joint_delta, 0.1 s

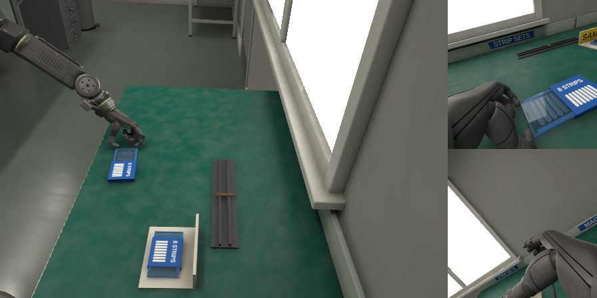R joints 45 42 -32 120 82 -37 74, 486 -30 322, -15 98 -10, 98 16 8, 81, tips 13 -10 103, 18 89 104, 3 90 105, -11 90 102, -24 88 86. L joints 82 131 -119 112 124 -17 -13, 241 533 3, 24 -39 -89, -85 -53 0, 26, tips 13 -13 91, 13 -66 91, 5 -37 62, -8 -34 55, -18 -32 50. Torso joints 650. Base. Camera 803 -90 630, -31 73 -61, 90 42 5

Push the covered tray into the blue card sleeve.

L437468519540480564551501t500500500i499500500m500500500r500500500l500500500 B500500500
